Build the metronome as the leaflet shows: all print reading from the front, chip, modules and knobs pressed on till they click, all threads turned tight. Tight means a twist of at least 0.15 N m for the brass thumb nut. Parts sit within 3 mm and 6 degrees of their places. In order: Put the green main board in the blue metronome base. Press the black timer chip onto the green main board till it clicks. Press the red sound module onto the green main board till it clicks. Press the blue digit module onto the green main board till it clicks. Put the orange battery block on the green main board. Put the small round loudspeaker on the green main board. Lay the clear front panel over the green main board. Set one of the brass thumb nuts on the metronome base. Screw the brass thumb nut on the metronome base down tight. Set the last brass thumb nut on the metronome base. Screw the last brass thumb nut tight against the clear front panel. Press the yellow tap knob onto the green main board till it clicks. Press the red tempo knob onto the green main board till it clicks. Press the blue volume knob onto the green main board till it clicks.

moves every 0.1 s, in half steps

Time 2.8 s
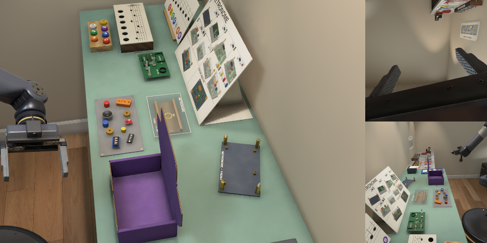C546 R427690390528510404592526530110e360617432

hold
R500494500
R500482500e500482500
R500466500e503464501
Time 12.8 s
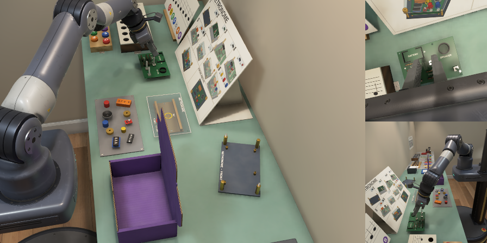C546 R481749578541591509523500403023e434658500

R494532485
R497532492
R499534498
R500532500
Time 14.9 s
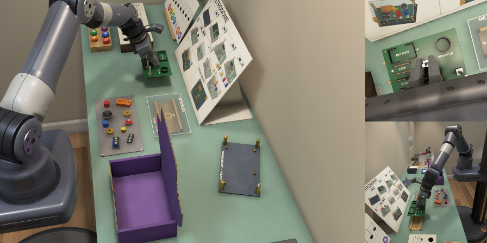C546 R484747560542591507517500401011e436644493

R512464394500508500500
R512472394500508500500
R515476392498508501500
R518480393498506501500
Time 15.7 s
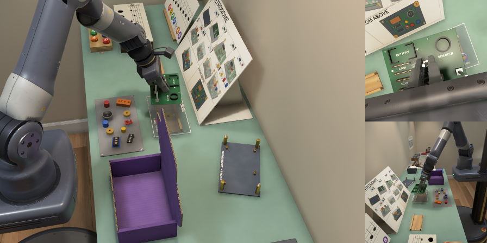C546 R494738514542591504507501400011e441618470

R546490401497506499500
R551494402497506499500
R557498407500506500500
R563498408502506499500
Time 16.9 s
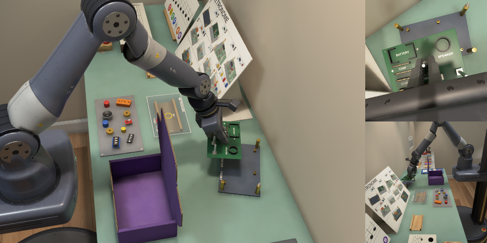C546 R540741462542591497493500400011e466620443

R573524437499508498500
R559532445500510500500
R534540465
R511546485501502497500
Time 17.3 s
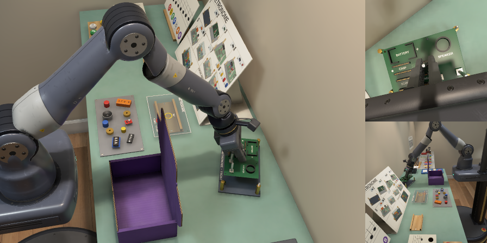C546 R551750453542591495488500401011e476628439

R501546497
R498538501
R498522501
hold
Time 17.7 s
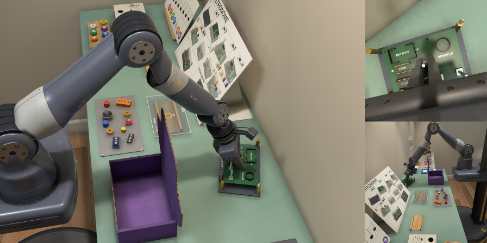C546 R551757453543590495488500401011e479634440

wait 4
R497498499
hold
hold
hold
R499500506501502502500
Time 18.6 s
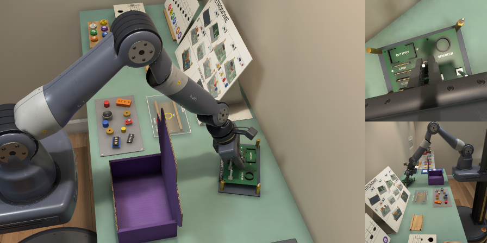C546 R551757453543590495487500401011e479634440

R500502510
R500506507
R499510503
R500512500
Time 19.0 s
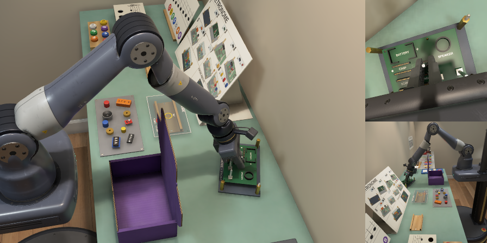C546 R551759455542591494487500401011e480635441

R499510498
R497506499
R497500499
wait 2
R489498502501500502500
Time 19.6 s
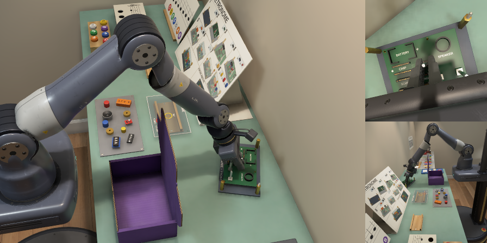C546 R551760455542591494487500401011e481637441

R483498507503500505500
R476500511
R473500514
R469500514
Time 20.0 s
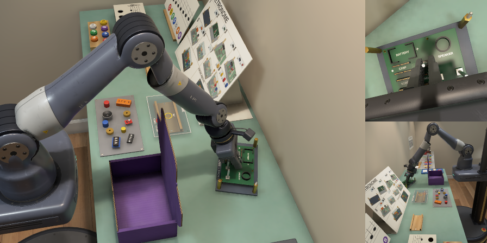C546 R549760456541591495486501401011e480636442

R467500516
R467500516
R468500517
R470500516
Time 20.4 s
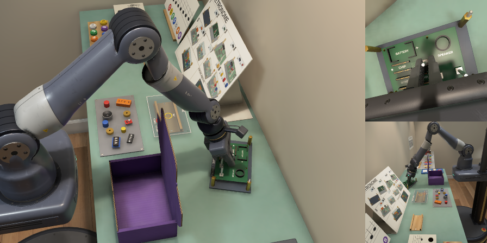C546 R544760458541591495486501401012e478634444

R473500514
R484500509500498500500
R495500503499498498500
hold
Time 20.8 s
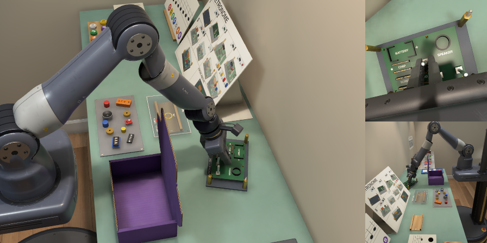C546 R542760459541591494486500401011e477633445

hold
hold
R497500499
R496500498499500503500
hold
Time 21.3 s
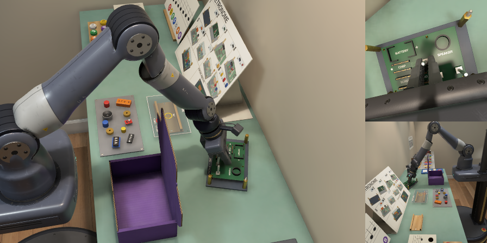C546 R542760459541591494486500401011e477633445

R496500498498500501510
R496500498500500500507
hold
R498500497
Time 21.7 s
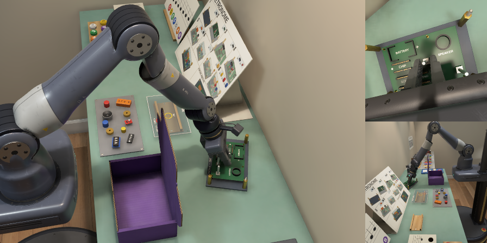C546 R542760459541591494486500401018e477633445

hold
hold
R498484497
R498462497
R496436498500500500500
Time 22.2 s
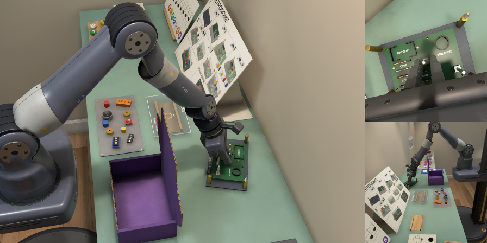C546 R542757459540591494486500401018e476631445

R490424507499500503500
R469442536501500509500
R448470565503500515534
R436490580503500518500
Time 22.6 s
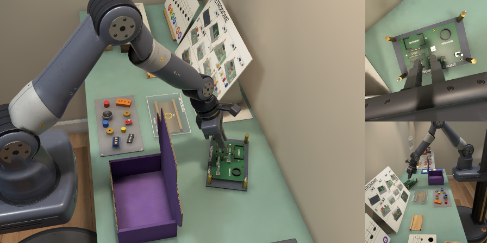C546 R535745467535594495486500401023e468623446

R436498583502500513500
R432502578502500511500
R425504571504500512500
R417506562504500512500
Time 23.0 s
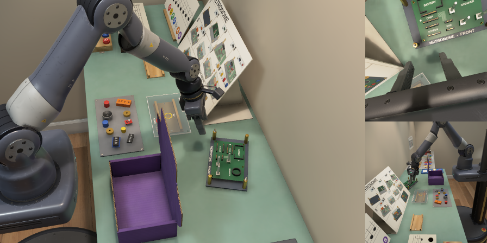C546 R521745484526597496486500401052e462622455

R410508552502502513500
R403510535502502513500
R397514520504500512500
R395514502502500511500
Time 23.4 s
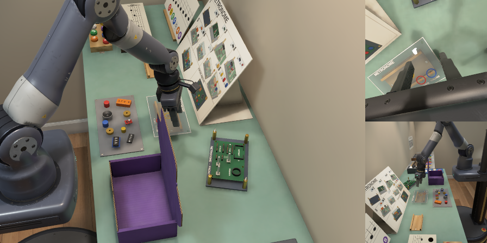C546 R500748492517599497485499401052e454620460

R398516490502500511500
R399518480504500512500
R399518473502500513500
R401522469502500513500
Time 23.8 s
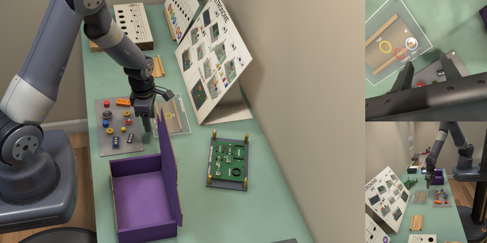C546 R478752488509600498485499401052e448616462

R410526472503500515500
R439530482502500513500
R465528492501500509500
R485518496502500506500
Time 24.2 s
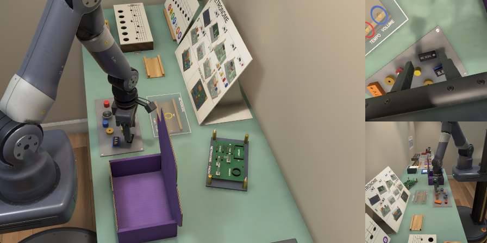C546 R464758485501600499485499401052e447618464

hold
hold
hold
hold
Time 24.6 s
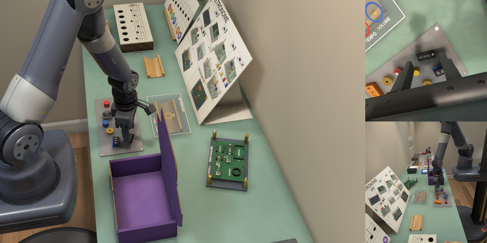C546 R463758484499600500485500401052e448618465

R503508498500502500500
R507518495498502501500
R507522495
R502520496
